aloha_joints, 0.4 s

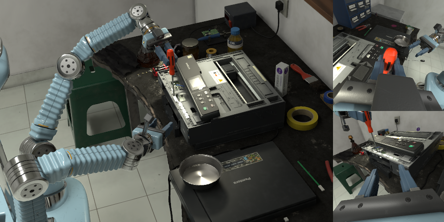R joints -87 5 -71 117 85 31 69, 511 4 164, 57 79 -24, 81 -59 0, 48. L joints 25 27 35 46 27 86 -67, 591 220 273, 31 -87 -38, -94 -33 0, 24. Torso joints 254. Camera 339 -1365 1298, 11 78 -62, 98 -19 -7
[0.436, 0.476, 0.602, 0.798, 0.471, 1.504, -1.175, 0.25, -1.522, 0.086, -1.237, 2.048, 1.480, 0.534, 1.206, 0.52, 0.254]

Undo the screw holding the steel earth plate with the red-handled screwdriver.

[0.536, 0.140, 0.563, 1.318, 0.550, 0.979, -1.100, 0.00, -1.518, 0.090, -1.237, 2.046, 1.482, 0.539, 1.208, 0.52, 0.254]
